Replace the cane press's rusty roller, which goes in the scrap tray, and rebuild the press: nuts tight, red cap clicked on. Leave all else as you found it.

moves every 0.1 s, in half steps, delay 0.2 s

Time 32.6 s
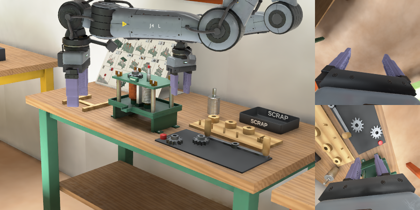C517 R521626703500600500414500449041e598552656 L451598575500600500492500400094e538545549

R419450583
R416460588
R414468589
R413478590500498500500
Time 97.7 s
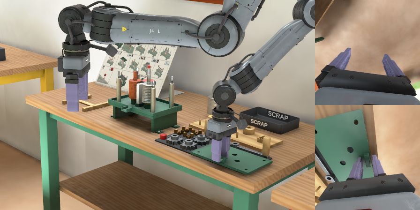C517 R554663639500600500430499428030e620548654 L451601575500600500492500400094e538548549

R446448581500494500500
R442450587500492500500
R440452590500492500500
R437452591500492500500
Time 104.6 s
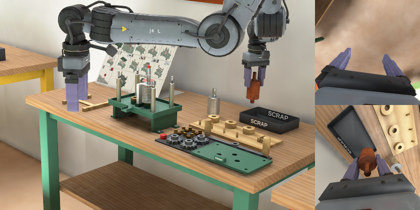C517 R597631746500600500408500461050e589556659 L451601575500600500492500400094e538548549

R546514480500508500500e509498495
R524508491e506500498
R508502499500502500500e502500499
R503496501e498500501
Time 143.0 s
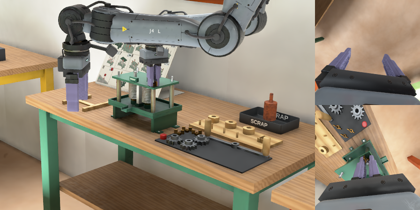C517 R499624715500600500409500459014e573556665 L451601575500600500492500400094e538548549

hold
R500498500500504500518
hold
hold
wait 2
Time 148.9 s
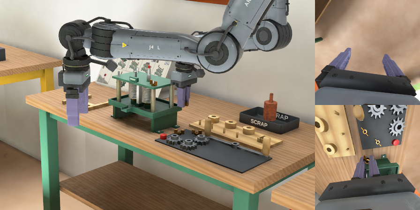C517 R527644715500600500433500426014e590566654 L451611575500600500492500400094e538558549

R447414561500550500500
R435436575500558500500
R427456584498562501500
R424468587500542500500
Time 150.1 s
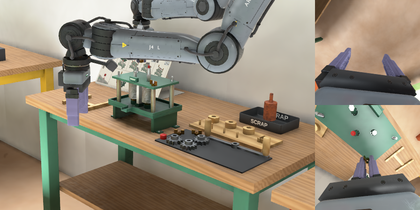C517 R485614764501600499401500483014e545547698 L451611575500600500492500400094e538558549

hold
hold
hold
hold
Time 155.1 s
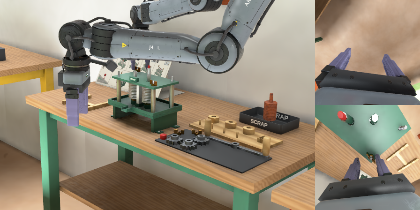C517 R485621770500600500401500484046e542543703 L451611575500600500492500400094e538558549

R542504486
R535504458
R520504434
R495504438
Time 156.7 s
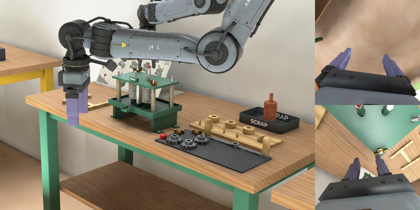C517 R492621772499600500401499484046e546545703 L451611575500600500492500400094e538558549

R474504456
R460498490
R458498512
R467500541
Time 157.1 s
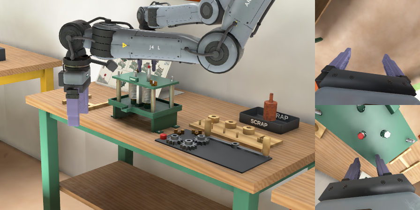C517 R491622761500600500401500484046e550552694 L451611576500600500492500400094e538558549

R479500562
R498496556
R514496535
R513502512
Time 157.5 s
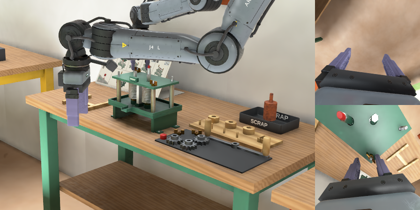C517 R485622770500600500401500484046e541542703 L451611575500600500492500400094e538558549

R507502502
R494502485
R484504470501504497487
R482512464501522497500
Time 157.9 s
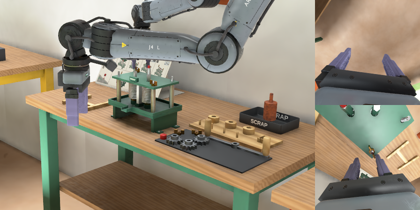C517 R486622772499600500401499484046e541540706 L451611575500600500492500400094e538558549

R488514475500536500460
R496510489500526500460
R499504498500510500470
hold
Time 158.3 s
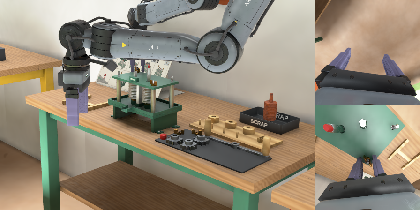C517 R483624766500600500400500501023e539542702 L451611575500600500492500400094e538558549

hold
hold
R502500499500514500500
R500500500500528500500
R500500500500542500500
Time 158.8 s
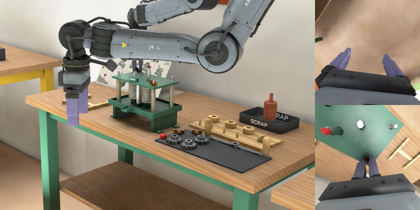C517 R483624766500600500400500503014e539541701 L451611575500600500492500400094e538558549

R500500500500552500500
R500500500500544500500
R500500500500528500500
R502500499500516500500
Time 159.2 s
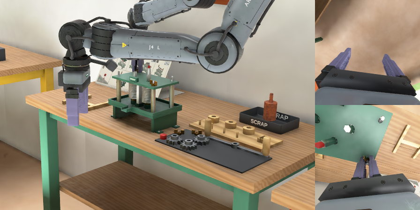C517 R483624766500600500406500535014e536540701 L451611575500600500492500400094e538558549

hold
hold
R500500500500502500518
hold
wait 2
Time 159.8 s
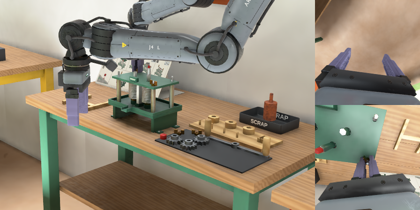C517 R483624766500600500409500542014e536539701 L451611575500600500492500400094e538558549

hold
R500500500
hold
hold
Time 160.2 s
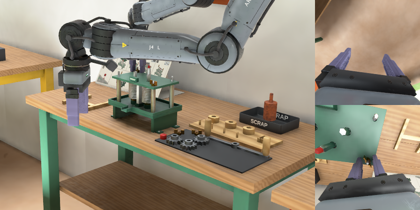C517 R483624766500600500410500543032e535539701 L451611575500600500492500400094e538558549

R504476499500498500500
R510456494500490500500
R535462480500458500500
R562474465500426500500
R578488452499408498500
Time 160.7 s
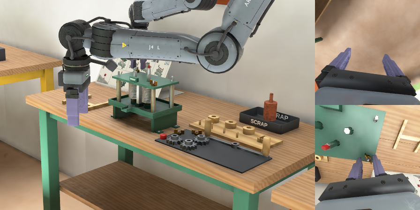C517 R484619765500600500408500540032e538542699 L451611575500600500492500400094e538558549

R585496448499398498500
R577500438500394500500
R564502426499394498500
R552502407499408498500
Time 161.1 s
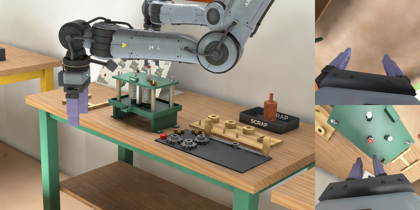C517 R499615756500600501403500476032e558558688 L451611575500600500492500400094e538558549

R545502390497428499500
R544512382497456499500
R539524386500482500500
R533554402
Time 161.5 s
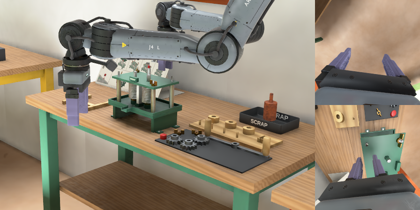C517 R511615736500600500440500420032e574565671 L451611575500600500492500400094e538558549

R526588423
R522608436
R520612441
R520608447
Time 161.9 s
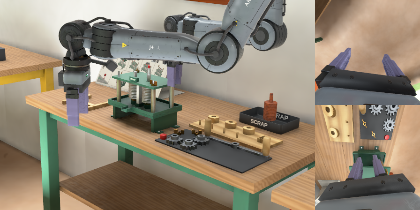C517 R519627715500600501447501415032e589566657 L451611575500600500492500400094e538558549

R515600456
R510578470
R503550486
R501526497
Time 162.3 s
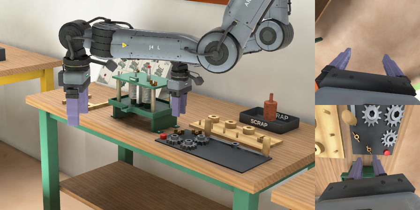C517 R523649705500600500446500416032e591565653 L451611575500600500492500400094e538558549

hold
hold
R500516500
R500534500
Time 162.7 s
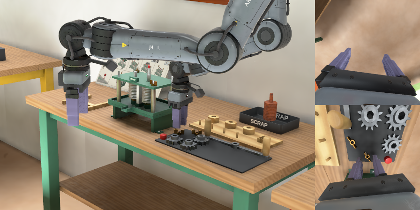C517 R524659702500600500446500416032e590565653 L451611575500600500492500400094e538558549

R499536503500498500500
R499530503500498500468
R500516500
hold
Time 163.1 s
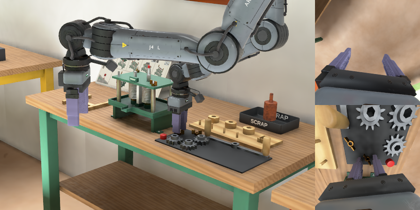C517 R524664702500600500447500415032e588566655 L451611575500600500492500400094e538558549

hold
R500500500
hold
hold
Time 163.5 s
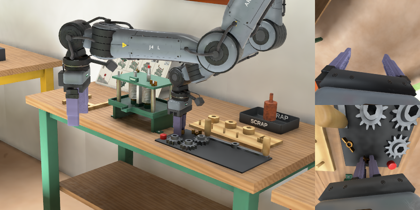C517 R524666702500600500447500415015e587566655 L451611575500600500492500400094e538558549

hold
R500478500
R500452500
R500420500
R498396501
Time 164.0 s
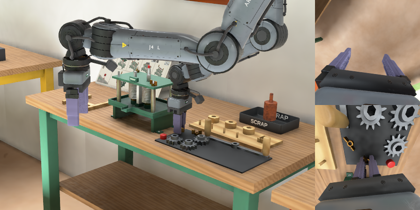C517 R524663702500600500447500415014e588566655 L451611575500600500492500400094e538558549

R487386511
R473386523
R457392534
R448398542
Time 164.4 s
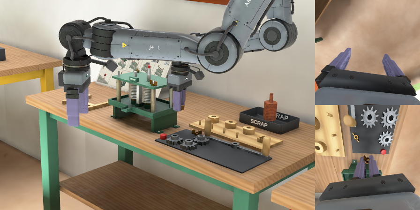C517 R522640703500600501447500415014e594565652 L451611575500600500492500400094e538558549

R436410551
R426426559
R417452567500496500500
R411476573500492500500
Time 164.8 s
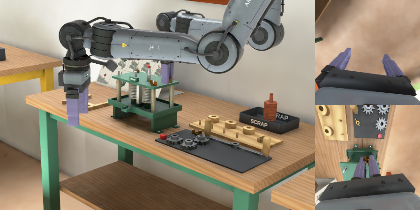C517 R509619713500600500447500415014e586566660 L451611575500600500492500400094e538558549

R405488576500484500500
R405490576500476500500
R406492577501468502500
R407494577501464502500
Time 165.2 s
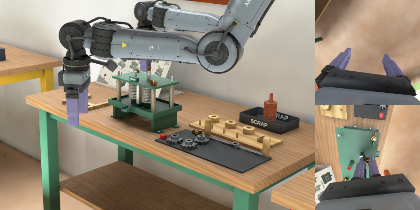C517 R492614727500600500453500412014e565563675 L451611575500600500492500400094e538558549

R414502570501464502500
R426512559501470502500
R455522534501482502500
R484528513503492501500
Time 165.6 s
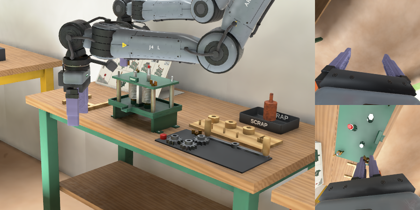C517 R469613745501600499480499402014e544550691 L451611575500600500492500400094e538558549

R498522501
hold
hold
hold
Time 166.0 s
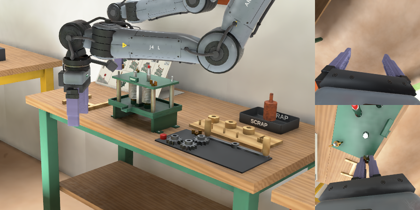C517 R465618748500600500486500401014e537543697 L451611575500600500492500400094e538558549

R501502497
hold
R500502500
R498504501
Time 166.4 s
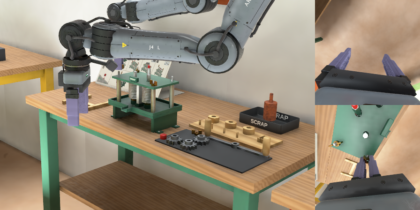C517 R465618748500600500486500401014e537543696 L451611575500600500492500400094e538558549

R498512501498498501500
R499520498
R500522500
R500518500
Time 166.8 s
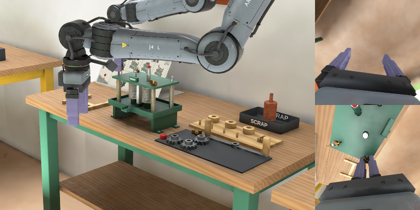C517 R465619748500600500486500401014e536543697 L451611575500600500492500400094e538558549

R500512500
hold
hold
R500502500500500500532
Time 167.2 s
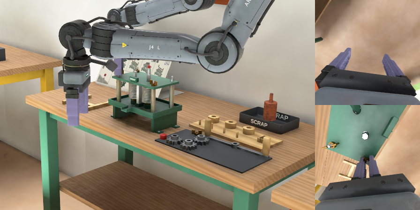C517 R465623748500600500486500401014e535541698 L451611575500600500492500400094e538558549

hold
hold
hold
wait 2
R501498497
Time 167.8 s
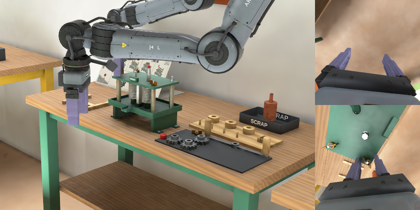C517 R465623748500600500486500401046e535541698 L451611575500600500492500400094e538558549

R514492486
R528486474
R530492462
R519498460
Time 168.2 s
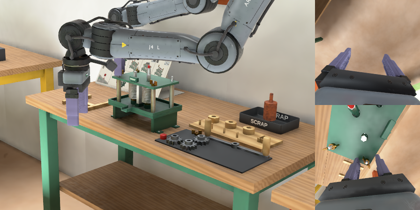C517 R467622746500600500486500401046e537544696 L451611576500600500492500400094e538558549

R497500460500500500500
R477502464
R449502479
R432500501
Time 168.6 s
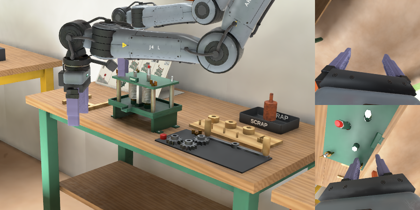C517 R469621739500600500486500401046e544551689 L452611576500600500492500400094e538558549

R443496524
R471498537
R503500542
R525500536
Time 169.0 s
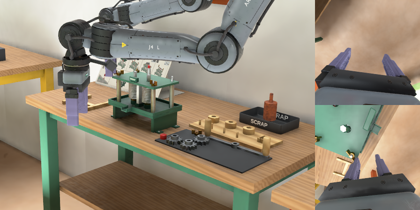C517 R458621740500600500486500401046e533542693 L451611575500600500492500400094e538558549

R548500520
R566500498
R562502476
R535504463
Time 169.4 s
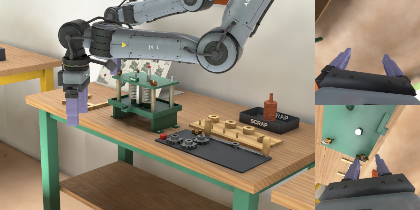C517 R464621745499600500486500401046e535542696 L451611575500600500492500400094e538558549

R499502460
R475502464
R451502478
R433500498
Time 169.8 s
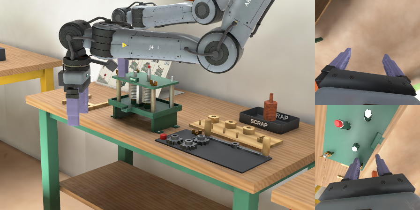C517 R469621739500600500486500401047e544551689 L451611576500600500492500400094e538558549

R444498522
R472496539
R505500541
R525500536
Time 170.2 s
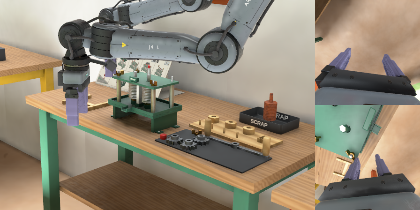C517 R458622740500600500486500401046e533542694 L451611575500600500492500400094e538558549

R548500520
R566500500
R560502479
R535504463
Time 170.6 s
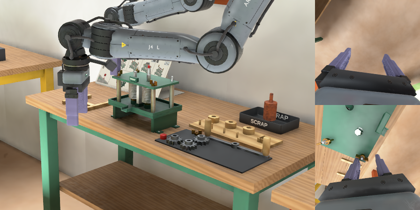C517 R462621745499600500487500401046e535542696 L451611575500600500492500400094e538558549

R499502460
R477502464
R449502479
R434500500
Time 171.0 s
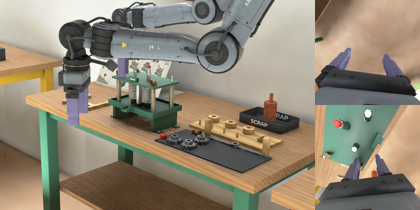C517 R469622739500600500486500401046e544551690 L451611576500600500492500400094e538558549

R445496524
R471498537
R503500540
R525498536
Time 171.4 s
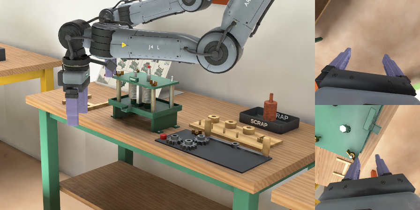C517 R458622740500600500486500401046e533542694 L451611575500600500492500400094e538558549

R548498520
R566500500
R560504477
R535504463
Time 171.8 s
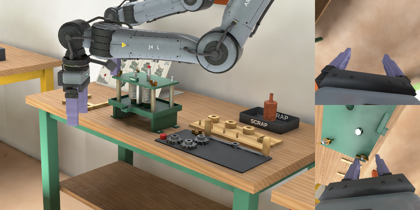C517 R462621745499600500487500401046e535542697 L451611575500600500492500400094e538558549

R501502459
R477502464
R451502478
R434502500
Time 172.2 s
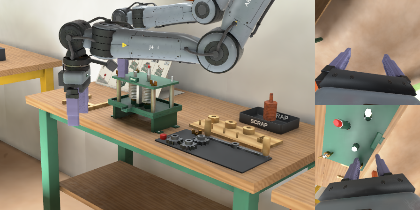C517 R469622739499600500486500401047e544551690 L451611576500600500492500400094e538558549

R445498524
R474496538
R504498539
R525498536
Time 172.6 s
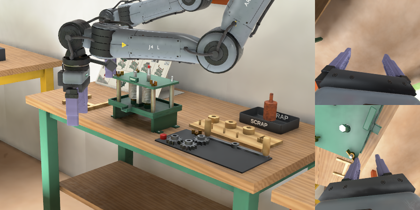C517 R458622740500600500486500401046e533541694 L451611575500600500492500400094e538558549

R547498521
R567502502
R561504485
R534504478
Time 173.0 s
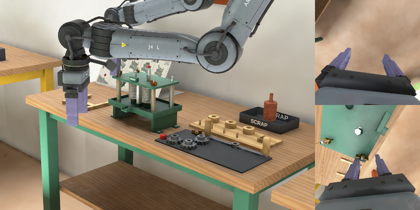C517 R464622745499600500487499401046e535541697 L451611575500600500492500400094e538558549

R511500483
R502500493
R489502511
R476504527499504498488
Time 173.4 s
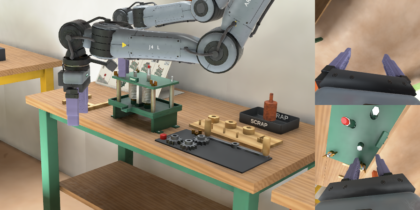C517 R470622743499600500486500401047e544550692 L451611576500600500492500400094e538558549

R475506529500522500500
R482512520500536500460
R493512505500526500460
R496502501500510500460
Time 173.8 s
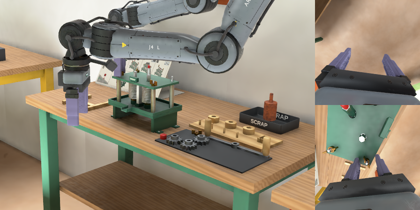C517 R466623748500600500475500403046e538543697 L451611576500600500492500400094e538558549

hold
hold
R500500500500500500462
hold
